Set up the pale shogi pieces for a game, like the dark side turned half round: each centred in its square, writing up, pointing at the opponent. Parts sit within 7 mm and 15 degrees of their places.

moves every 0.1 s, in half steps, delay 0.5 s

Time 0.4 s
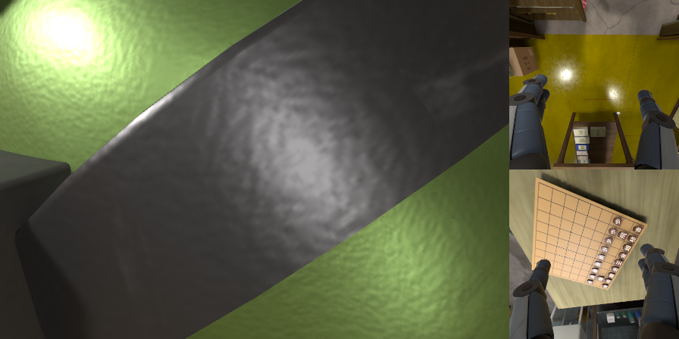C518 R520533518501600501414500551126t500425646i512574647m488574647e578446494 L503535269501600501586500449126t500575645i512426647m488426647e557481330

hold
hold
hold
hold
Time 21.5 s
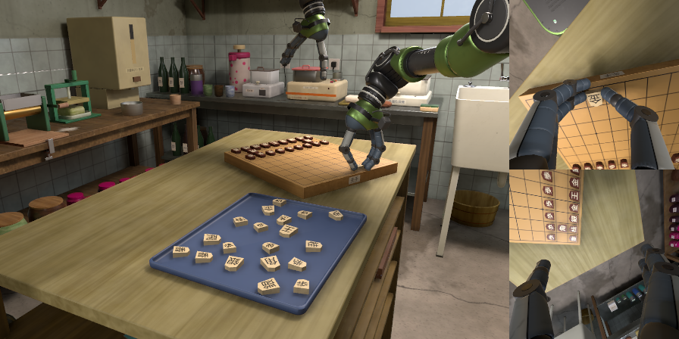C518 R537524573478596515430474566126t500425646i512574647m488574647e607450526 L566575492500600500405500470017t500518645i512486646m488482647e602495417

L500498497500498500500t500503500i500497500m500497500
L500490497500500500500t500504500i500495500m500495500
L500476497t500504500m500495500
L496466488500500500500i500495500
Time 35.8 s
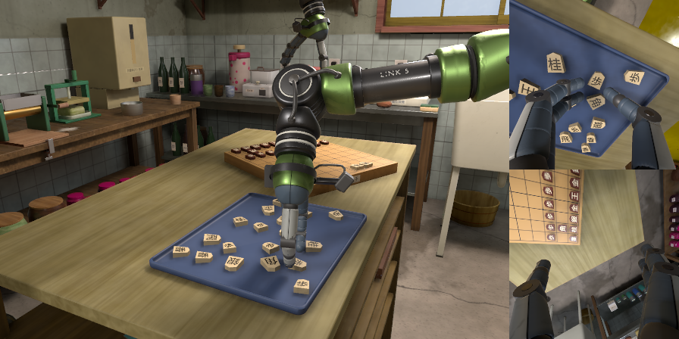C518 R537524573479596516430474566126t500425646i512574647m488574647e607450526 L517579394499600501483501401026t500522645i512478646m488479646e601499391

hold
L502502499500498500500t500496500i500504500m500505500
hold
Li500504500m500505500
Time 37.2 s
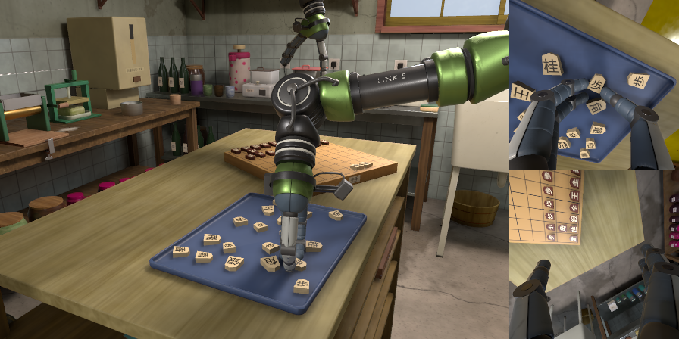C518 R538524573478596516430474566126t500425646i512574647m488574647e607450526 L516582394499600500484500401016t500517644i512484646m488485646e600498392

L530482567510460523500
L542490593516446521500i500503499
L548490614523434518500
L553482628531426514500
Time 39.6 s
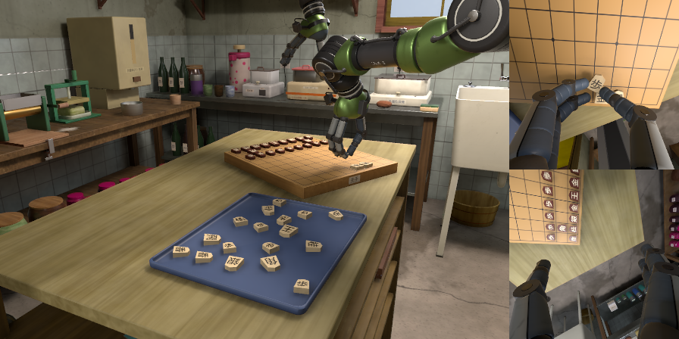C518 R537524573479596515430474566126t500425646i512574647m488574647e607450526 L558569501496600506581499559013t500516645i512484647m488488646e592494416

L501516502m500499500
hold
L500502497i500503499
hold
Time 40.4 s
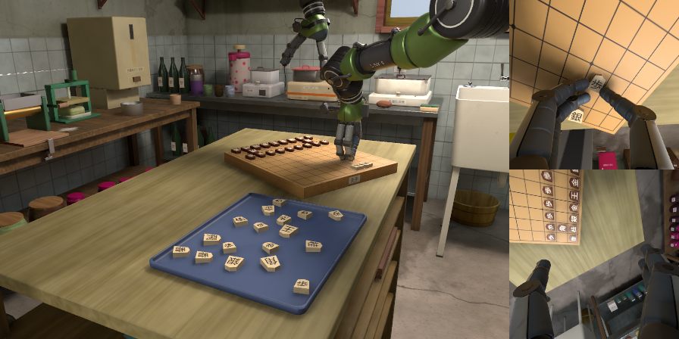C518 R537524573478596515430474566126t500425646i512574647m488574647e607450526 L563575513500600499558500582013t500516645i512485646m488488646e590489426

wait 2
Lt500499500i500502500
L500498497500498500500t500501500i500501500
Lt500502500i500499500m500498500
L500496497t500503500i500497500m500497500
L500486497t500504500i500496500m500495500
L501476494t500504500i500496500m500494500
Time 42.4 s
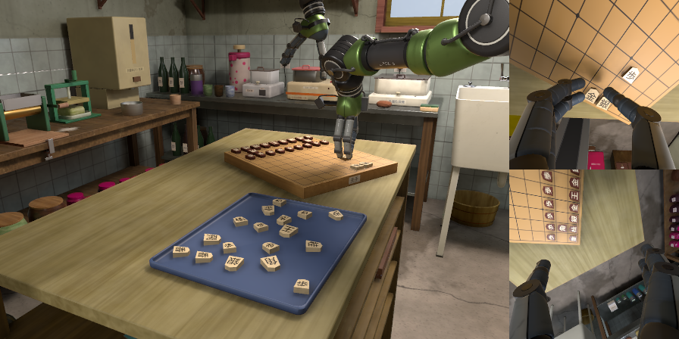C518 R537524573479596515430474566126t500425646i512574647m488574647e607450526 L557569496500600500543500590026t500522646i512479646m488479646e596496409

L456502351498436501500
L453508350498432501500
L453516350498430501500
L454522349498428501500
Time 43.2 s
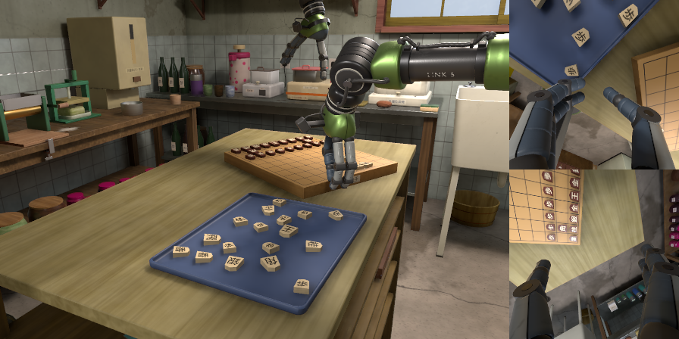C518 R537524573478596515430474566126t500425646i512574647m488574647e607450526 L541569446501600501476499597026t500522646i512479646m488479646e618498384

L454508355498426501500
L458508361497430502500
L463506378496440501500
L468506397496450501500
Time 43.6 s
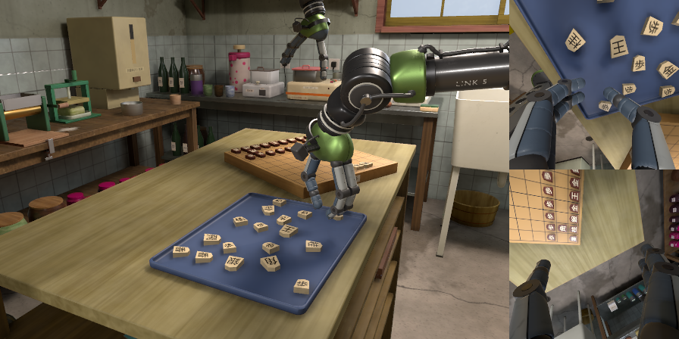C518 R537524573478596515430474566126t500425646i512574647m488574647e607450526 L534572423501600501441500581026t500522646i512479646m488479646e626497385

L473504420497464500500
L481502442498474501500
L491500464498484501500
L496500481
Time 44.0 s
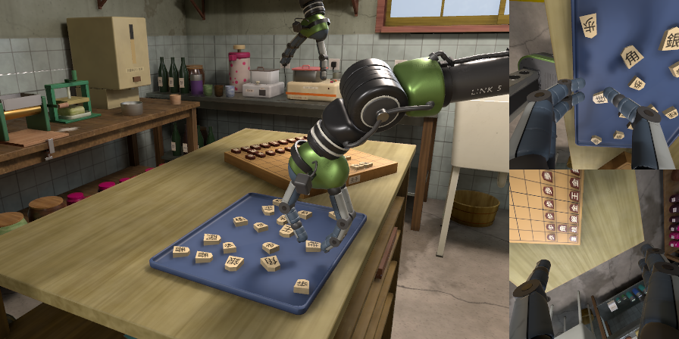C518 R537524573478596515430474566126t500425646i512574647m488574647e607450526 L525575395501600502410500543026t500522646i512479646m488479646e625497391

hold
hold
hold
hold
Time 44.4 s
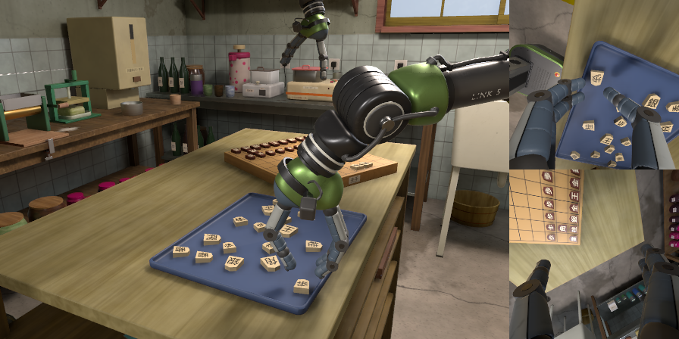C518 R537524573479596516430474566126t500425646i512574647m488574647e607450526 L521576381500600501402500520026t500522646i512479646m488479646e620498392

hold
hold
hold
hold
L497508502
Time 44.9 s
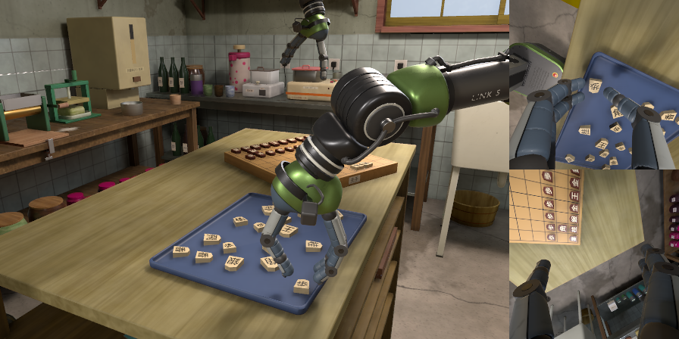C518 R537524573479596516430474566126t500425646i512574647m488574647e607450526 L520576377500600500401500515026t500522646i512479646m488479646e619498392

L492516503
L491520502
L493516500
L484508502
L474504505
L471502504
L477500502
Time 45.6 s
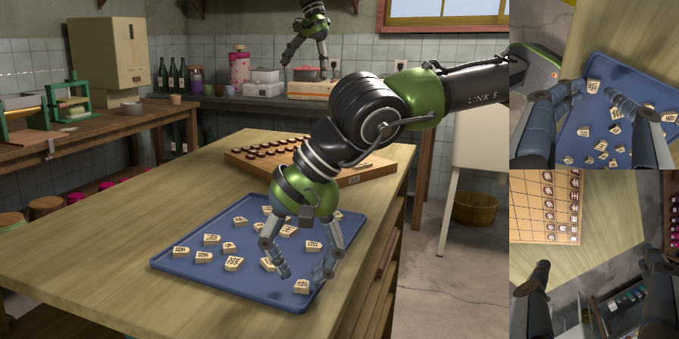C518 R537524573479596516430474566126t500425646i512574647m488574647e607450526 L519577378500600500401500515026t500522646i512479646m488479646e618498392

L491494502
L503488500
L508486497500506500500
L506488495500514500500
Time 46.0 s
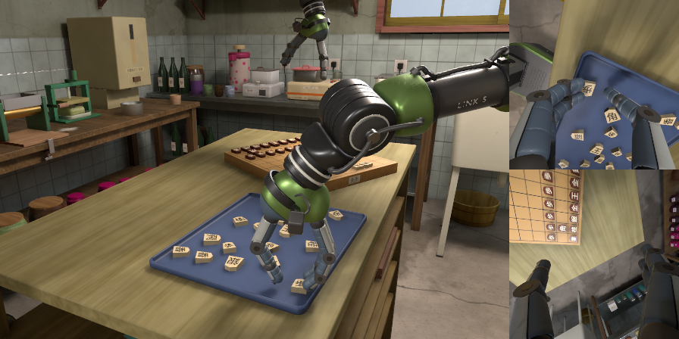C518 R538524573478596516430474566126t500425646i512574647m488574647e607450526 L515580378500600500401500515027t500522646i512478646m488479646e615499391

L502492493500528500500
L501494492500538500500
L499492488498546501500
L499492488498548501500
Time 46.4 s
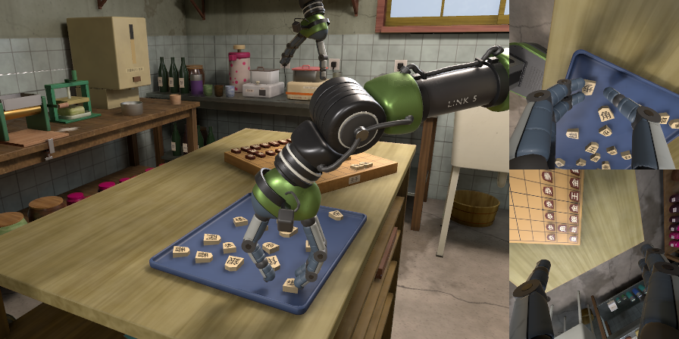C518 R537524573479596516430474566126t500425646i512574647m488574647e607450526 L514579379500600500401500516026t500522646i512479646m488479646e613499390

L499492488498542501500
L501494492500532500500
L502496496500520500500
L502496499500512500500
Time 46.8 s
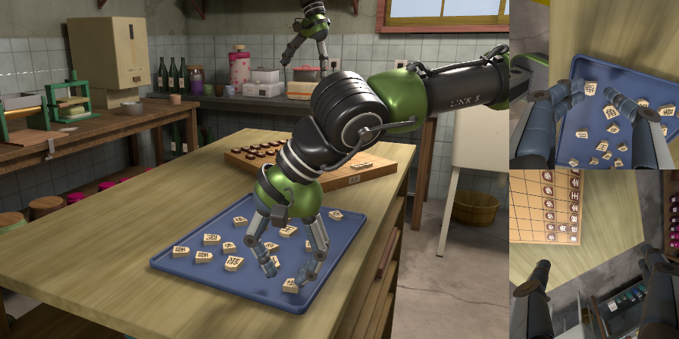C518 R537524573479596516430474566126t500425646i512574647m488574647e607450526 L514577378500600500405500532026t500522646i512479646m488479646e612499391

L502498499
hold
hold
hold
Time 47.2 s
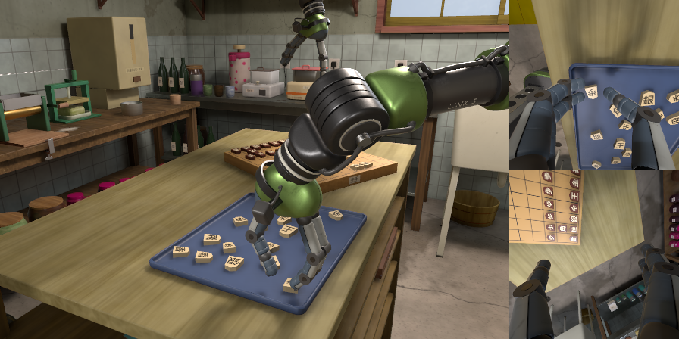C518 R537524573479596516430474566126t500425646i512574647m488574647e607450526 L513577376499600499415500552026t500522646i512479646m488479646e610499390

L504504499500502500500
L507510500500504500500
L507518500500506500500
L506522501
L503522500
L503518500
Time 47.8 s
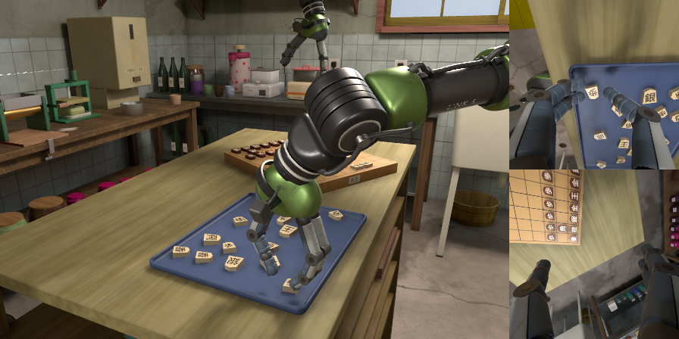C518 R537524573479596516430474566126t500425646i512574647m488574647e607450526 L514576376499600499417500556026t500522646i512479646m488479646e609499390

hold
hold
hold
Lt500496500i500504500m500504500
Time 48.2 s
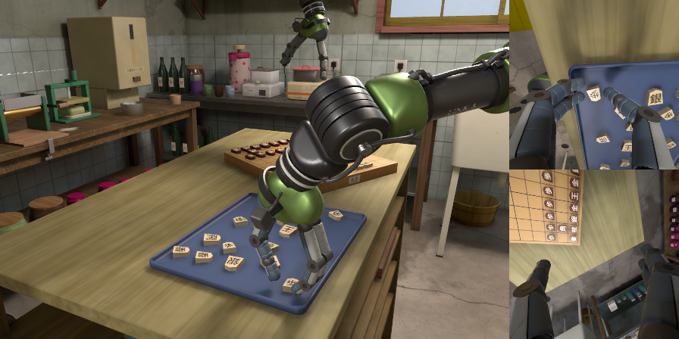C518 R537524573479596516430474566126t500425646i512574647m488574647e607450526 L514579376500600499419500559026t500522646i512479646m488479646e608499390

L502502499t500495500m500505500
L502502499499502498500t500495500i500505500m500505500
L502504499t500495500i500505500m500504500
L504504499500504500500t500497499i500502499m500502499
L504504499t500495498i500502499m500503499
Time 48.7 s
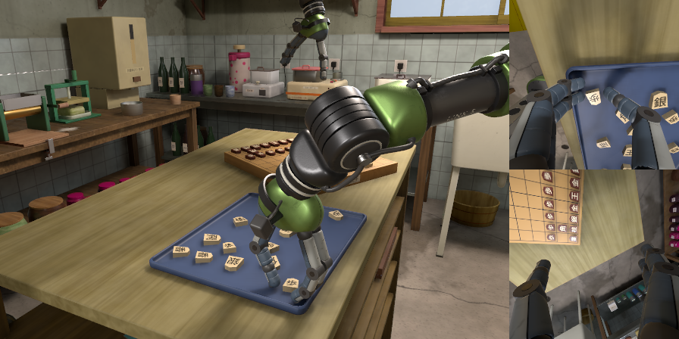C518 R537524573479596516430474566126t500425646i512574647m488574647e607450526 L514581376499600499419500559026t500522646i512479646m488479646e608499390

hold
L504500499499502498500t500496499i500501500m500503499
L504490499499498498500
L503476500i500501500
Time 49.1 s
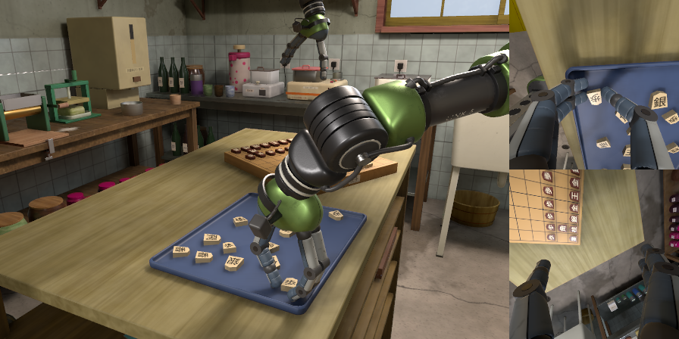C518 R537524573479596516430474566126t500425646i512574647m488574647e607450526 L514581376500600499420500559017t500518646i512484646m488484647e607499389

L503466508500504500500m500504499
L506464515500516500500t500499500m500504499
L510474530500534500500
L515484544499550498500i500499500
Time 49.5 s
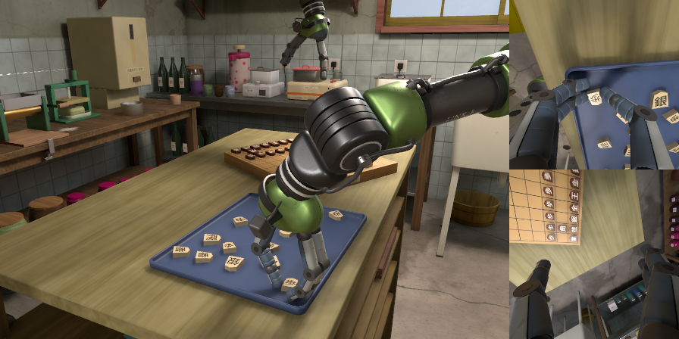C518 R537524573479596516430474566126t500425646i512574647m488574647e607450526 L514581376499600499420500560014t500517645i512485646m488485646e607499389

L518492561499570498500t500498499
L524494572498586497500
L525494584498600497500
L528494587498608497500
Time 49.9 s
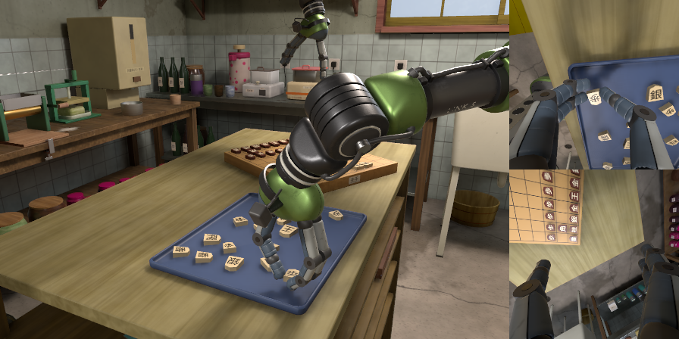C518 R537524573479596516430474566126t500425646i512574647m488574647e607450526 L515577377500600498422501562014t500516645i512486646m488484646e609499390

L528494591497612500500
L531492592497612502500
L531492592496614505500t500497499i500501500
L531492592496614508500
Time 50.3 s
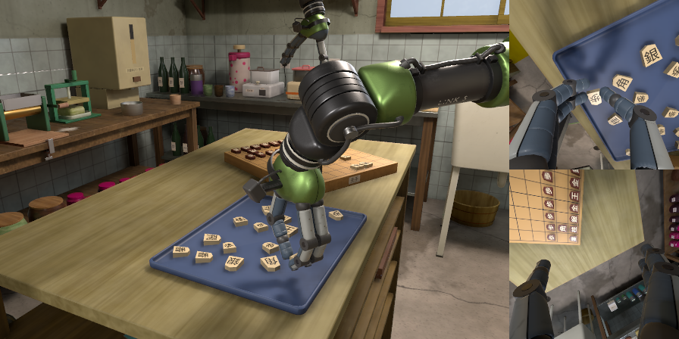C518 R537524573479596516430474566126t500425646i512574647m488574647e607450526 L518575386500600497450503587015t500517645i512486646m488484646e609499390

L531492592495614514500m500504499
L533490590495612516500
L533484590494612519500
L533480590494612519500
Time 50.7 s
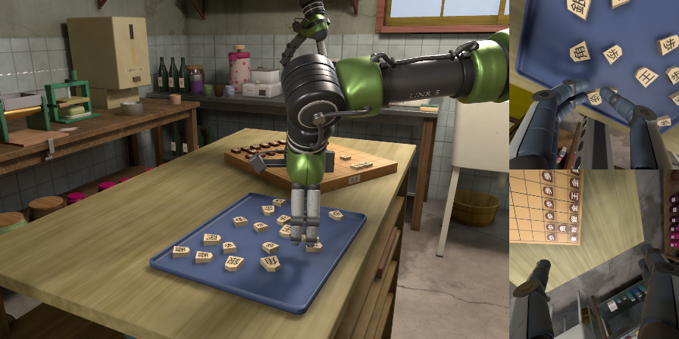C518 R537524573479596516430474566126t500425646i512574647m488574647e607450526 L522574402498600495514506599015t500516645i512485646m488484646e606499390

L532478589494612519500
L532476589493610520500
L530480590493610520500
L530484590492608519500
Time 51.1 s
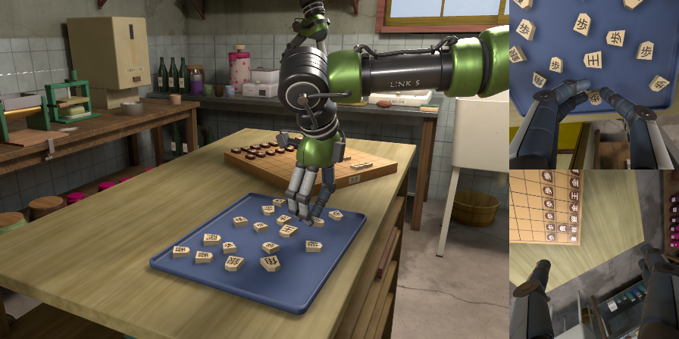C518 R537524573479596516430474566126t500425646i512574647m488574647e607450526 L527573418487599496573512568014t500516645i512486646m488484646e605499390

L530490590489608516500
L529496588487608512500
L529498588486606511500
L527498590487606510500
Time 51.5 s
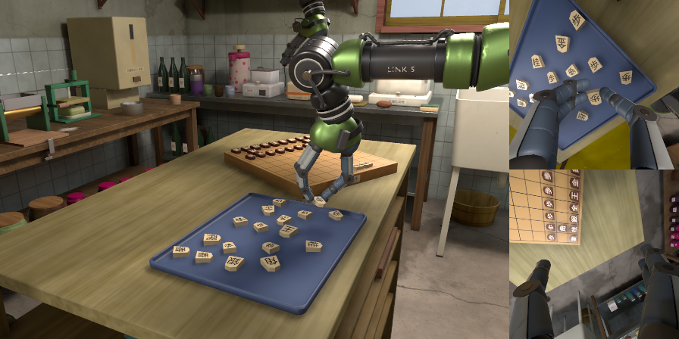C518 R537524573479596516430474566126t500425646i512574647m488574647e607450526 L532570433475597505597524507014t500516645i512486646m488484646e606499391

L529500588486604508500t500498500
L527500590486604505500
L528500591487604502500
L528500591488604501500
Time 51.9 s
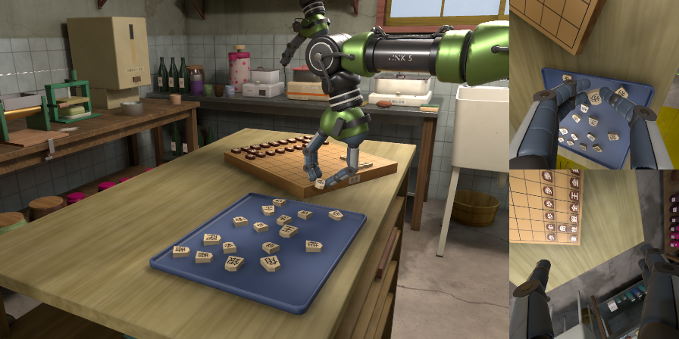C518 R537524573479596516430474566126t500425646i512574647m488574647e607450526 L537568449472595517578532446014t500516645i512486646m488484646e604499393

L528500591488602501500
L526498591490602500500
L526498591490600497500
L527498590493600498500
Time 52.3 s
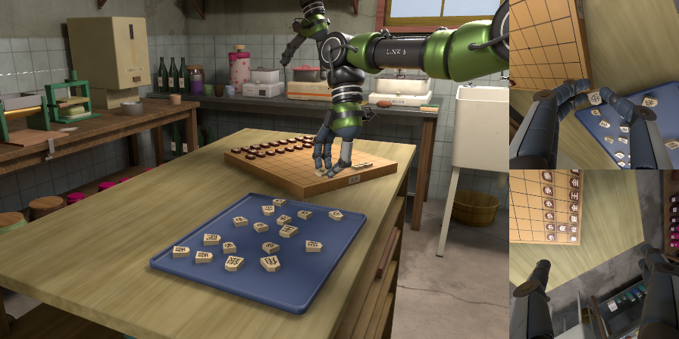C518 R537524573479596516430474566126t500425646i512574647m488574647e607450526 L541568465481595524528529408014t500517645i512486646m488484646e600498400

L526498588496596498500
L524498582498590497500
L521496572500578497500
L520498560500566497500
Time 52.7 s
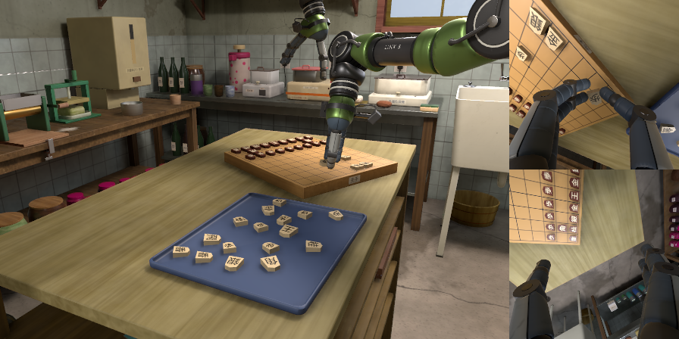C518 R537524573479596516430474566126t500425646i512574647m488574647e607450526 L546568482496597524469522407014t500517645i512486646m488484646e597496410

L515508544502550499500
L511516532502536499500
L508526517502522499500
L504526509502512499500
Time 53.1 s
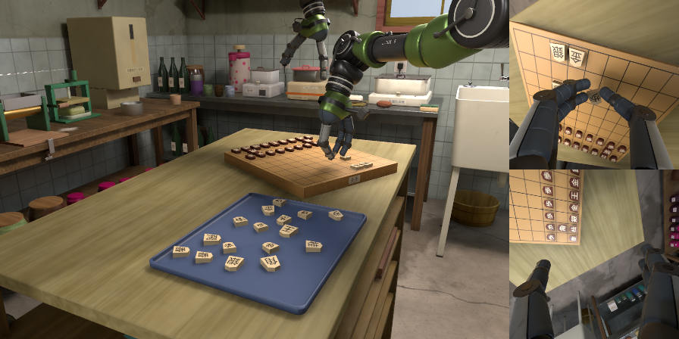C518 R537524573479596515430474566126t500425646i512574647m488574647e607450526 L550568495509598519427519434014t500517645i512486646m488484646e594493421

L502524503
L500516500
L502508499
hold
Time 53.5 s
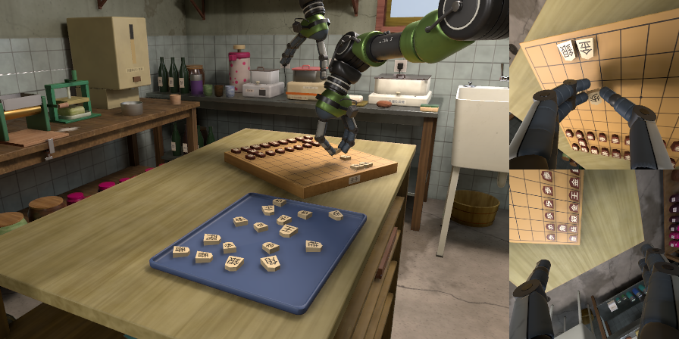C518 R537524573478596515430474566126t500425646i512574647m488574647e607450526 L554570506517598513407521468014t500517645i512486646m488484646e593490427

L500500497
hold
hold
hold
